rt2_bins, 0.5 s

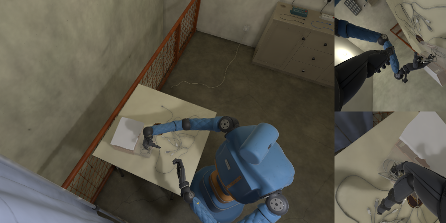R 527 -410 858, -49 37 -79, 63 -47 -61, 96, tips 17 -13 122, 29 106 123, 6 108 124, -13 41 67. L 486 -184 1025, 62 -79 0, 79 62 0, 0, tips 67 -95 79, 27 -80 104, 6 -85 111, -16 -79 105. Camera 690 181 2377, -21 -48 -85, -93 37 3

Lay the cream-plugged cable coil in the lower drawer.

0 128 128 128 128 128 128 171 164 218 90 131 156 107 128 161 113 121 207 156 128 128 128 128 128 128 255 128 128 128 128 128 128 128 128 128 128 128 128
